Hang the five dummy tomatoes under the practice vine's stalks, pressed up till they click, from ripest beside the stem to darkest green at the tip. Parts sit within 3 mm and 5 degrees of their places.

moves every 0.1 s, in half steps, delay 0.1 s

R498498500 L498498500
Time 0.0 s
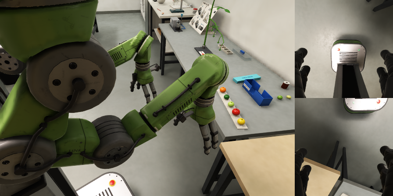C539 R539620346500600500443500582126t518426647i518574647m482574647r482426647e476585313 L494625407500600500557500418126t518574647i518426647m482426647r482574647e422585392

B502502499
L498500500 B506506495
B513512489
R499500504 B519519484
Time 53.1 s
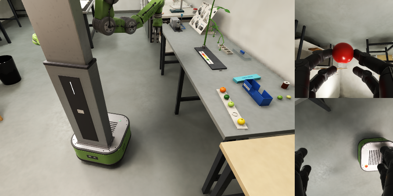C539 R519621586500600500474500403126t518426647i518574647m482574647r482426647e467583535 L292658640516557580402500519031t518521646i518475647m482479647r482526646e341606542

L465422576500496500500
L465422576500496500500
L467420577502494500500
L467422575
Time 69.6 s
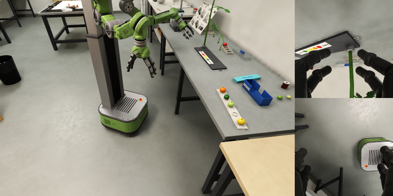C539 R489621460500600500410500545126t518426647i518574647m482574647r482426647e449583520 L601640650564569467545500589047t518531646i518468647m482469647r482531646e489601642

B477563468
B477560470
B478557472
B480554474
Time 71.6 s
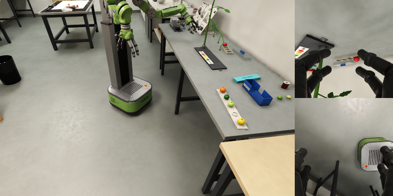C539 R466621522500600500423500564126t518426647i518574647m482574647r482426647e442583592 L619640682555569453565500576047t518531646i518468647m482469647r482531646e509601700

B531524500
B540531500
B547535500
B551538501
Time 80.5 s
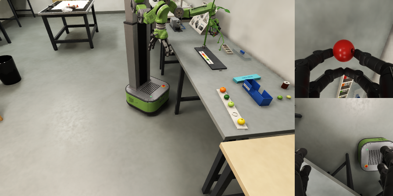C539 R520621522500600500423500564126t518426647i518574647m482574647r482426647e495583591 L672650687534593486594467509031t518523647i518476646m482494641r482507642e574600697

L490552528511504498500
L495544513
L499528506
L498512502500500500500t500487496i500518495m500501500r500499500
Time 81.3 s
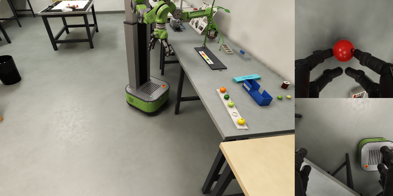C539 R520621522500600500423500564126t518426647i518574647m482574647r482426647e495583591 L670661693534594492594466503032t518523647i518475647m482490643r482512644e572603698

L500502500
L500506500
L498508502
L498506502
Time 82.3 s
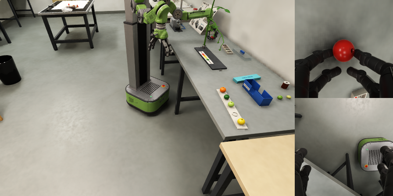C539 R520621522500600500423500564126t518426647i518574647m482574647r482426647e495583591 L670662693534594492594466503033t518523647i518475647m482488644r482514644e572603698

Lt500502500i500499500m500498500r500502500
Lt500502500i500498500m500497500r500503500
Lt500503500i500497500m500496500r500504500
Lt500507500i500492500m500486502r500513502
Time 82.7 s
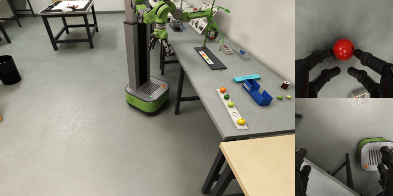C539 R520621522500600500423500564126t518426647i518574647m482574647r482426647e495583591 L670662693534594492594466503037t518526647i518473647m482486644r482516644e572603698

Lt500506500i500495500m500485502r500514502
Li500498500m500487502
Lm500492501r500507501
hold
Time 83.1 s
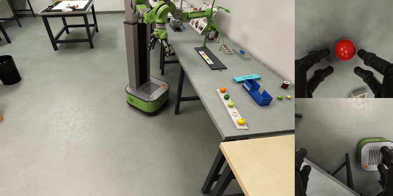C539 R520621522500600500423500564126t518426647i518574647m482574647r482426647e495583591 L670662693534594492594466503048t518532647i518468647m482472646r482529646e572603698

hold
hold
hold
hold
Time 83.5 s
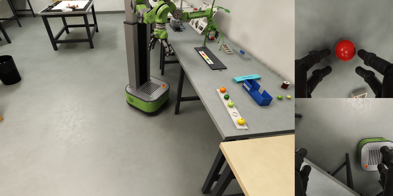C539 R520621522500600500423500564126t518426647i518574647m482574647r482426647e495583591 L670662693534594492594466503048t518532647i518468647m482469646r482531647e572603698

hold
L500486502
L500470502500498500500
L500460502498492502500
L500458502497482503500
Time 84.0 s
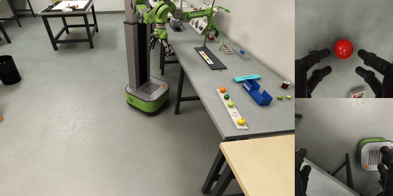C539 R520621522500600500423500564126t518426647i518574647m482574647r482426647e495583591 L671659693535594493594466504048t518532647i518468647m482469646r482531647e572603698

L503464505494462507500
L505470505492444510500
L508480508489430512500
L508486508489422514500
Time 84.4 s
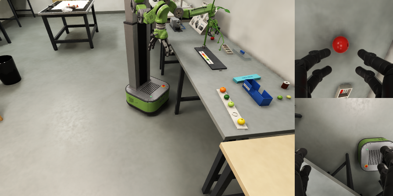C539 R520621522500600500423500564126t518426647i518574647m482574647r482426647e495583591 L671652694532595497591470529048t518532647i518468647m482469646r482531647e575599697

L510492510489416514500
L510496512486412515500
L510498512486410515500
L510498512486410515500
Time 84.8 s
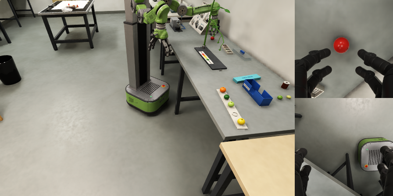C539 R520621522500600500423500564126t518426647i518574647m482574647r482426647e495583591 L673651696521598505561483577048t518532647i518468647m482469646r482531647e583594696

L510498512489412514500
L510498512489416514500
L508496510489426512500
L506496510490434510500
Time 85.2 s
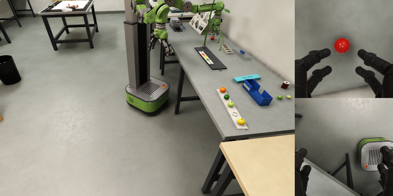C539 R520621522500600500423500564126t518426647i518574647m482574647r482426647e495583591 L675651698507600505504495600048t518532647i518468647m482469646r482531647e593586697

L505498507492448508500
L503498507494464507500
L499498504497482503500
hold
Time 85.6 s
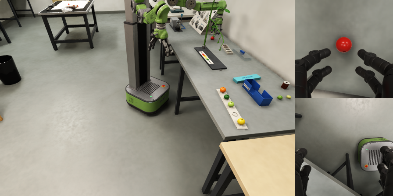C539 R520621523500600500423500564126t518426647i518574647m482574647r482426647e495583591 L676651700499600500467499594048t518532647i518468647m482469646r482531647e600581698

hold
hold
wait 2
L500498500
hold
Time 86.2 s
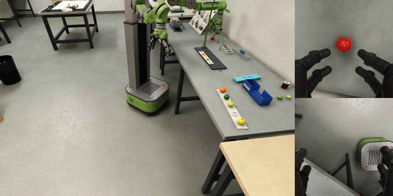C539 R520621522500600500423500564126t518426647i518574647m482574647r482426647e495583591 L676651700499600500464500593048t518532647i518468647m482469646r482531647e600581699

hold
hold
L496510499500498498500
L496526499501496496500
L496544499502494492500
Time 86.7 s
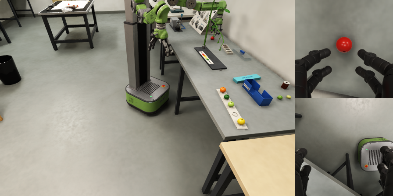C539 R520621522500600500423500564126t518426647i518574647m482574647r482426647e495582591 L676652700500600500463500593048t518532647i518468647m482469646r482531647e600581698

L496554501502494490500
L494548501502496492500
L496530499501498494500
L498512500501498496500
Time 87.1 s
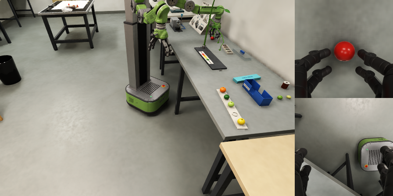C539 R520621522500600500423500564126t518426647i518574647m482574647r482426647e495583591 L676662700504600502460500592048t518532647i518468647m482469646r482531647e597586698

hold
L498498502
hold
Lt500496500i500503500m500502500r500497500
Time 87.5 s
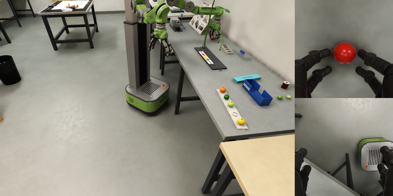C539 R520621522500600500423500564126t518426647i518574647m482574647r482426647e495583591 L676663700505600502460500591048t518532647i518468647m482469646r482531647e596587698

Lt500491500i500509500m500508500r500491500
L498500502t500487500i500513500m500512500r500488500
Lt500487500i500513500m500512500r500488500
Lt500499499i500501499m500511500r500493500
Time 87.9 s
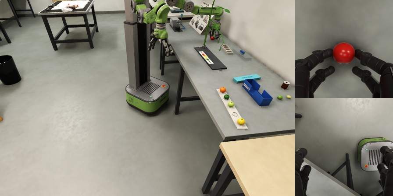C539 R520621522500600500423500564126t518426647i518574647m482574647r482426647e495583591 L676663700506600502460501591034t518524648i518474648m482477646r482522647e596587698

Lt500488495i500519493m500512495r500487495
Lt500477489i500535483m500525487r500474486
Lt500468484i500545475m500532479r500465478
Lm500524485r500474484
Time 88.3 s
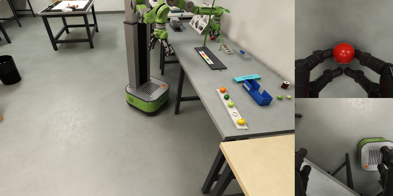C539 R520621522500600500423500564126t518426647i518574647m482574647r482426647e495583591 L676663700505600502460500591032t518523647i518475647m482494640r482505641e596587698

Lt500467485i500545476m500522487
Lt500468485
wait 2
Lm500485506r500515506
hold
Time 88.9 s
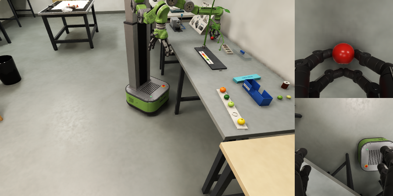C539 R520621522500600500423500564126t518426647i518574647m482574647r482426647e495583591 L676663700506600502460500591031t518522646i518475646m482495640r482505640e596587698

Lr500515506
Lm500491503r500514503
Lr500509501
hold
